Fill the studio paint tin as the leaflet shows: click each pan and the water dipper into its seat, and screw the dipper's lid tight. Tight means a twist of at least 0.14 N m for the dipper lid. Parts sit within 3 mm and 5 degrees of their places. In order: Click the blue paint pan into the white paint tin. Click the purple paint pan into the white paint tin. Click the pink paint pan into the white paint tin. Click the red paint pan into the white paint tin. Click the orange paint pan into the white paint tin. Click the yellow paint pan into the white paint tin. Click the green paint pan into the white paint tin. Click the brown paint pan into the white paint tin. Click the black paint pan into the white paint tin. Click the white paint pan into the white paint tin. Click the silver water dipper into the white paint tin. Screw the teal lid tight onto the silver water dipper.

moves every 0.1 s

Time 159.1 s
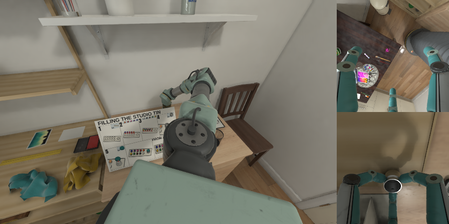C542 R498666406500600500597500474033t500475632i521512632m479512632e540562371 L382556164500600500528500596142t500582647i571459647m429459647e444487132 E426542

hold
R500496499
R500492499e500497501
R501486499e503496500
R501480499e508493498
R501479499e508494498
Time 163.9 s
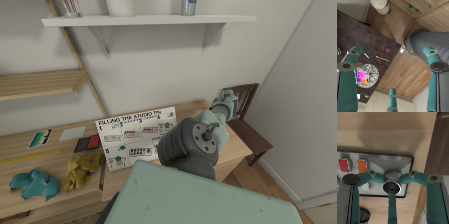C542 R597667412500600503597501474034t500475631i521512630m478511631e565584354 L382557164500600500528500596142t500582647i571459647m429459647e445487134 E426542

R502508499
hold
hold
hold
R502503499t500506498i492495497m510496496
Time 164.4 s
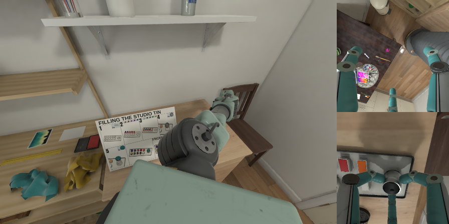C542 R597667412500600503597501474034t500474631i521512630m477511631e565584354 L382557164500600500527500596142t500582647i571459647m429459647e445487134 E426542

R502498499t500504499i494497499m508498498
R501494499t500503500i496498500m506499499
R501490499t500503500i497498499m505499499e514492493
R501488499t500502500i497499499m504499499e511493494
R501487498i497499499m503499499
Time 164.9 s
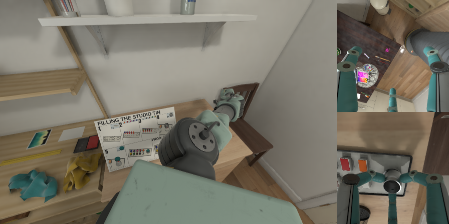C542 R596665411499600502597501474035t500474632i522512632m478512632e569581349 L382556164500600500528500596142t500582647i571459647m429459647e443487133 E426542

R500490498t500501499i497499499
R501493498500500500500i498499499m502499499
R500497499t500501500
hold
Ri498500499m502499500
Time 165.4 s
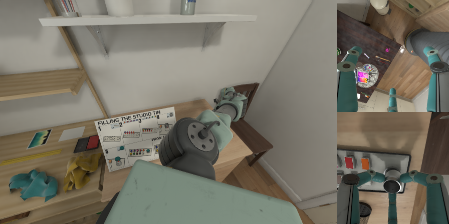C542 R596663411499600502597501474036t500473632i522512632m477512632e571580349 L382556164500600500527500596142t500582647i571459647m429459647e444487133 E426542

hold
Rt500504498i495498497m505497498
R501500498t500507497i491495495m510494495
R501501498t500509495i487493492m513492492
R501502498
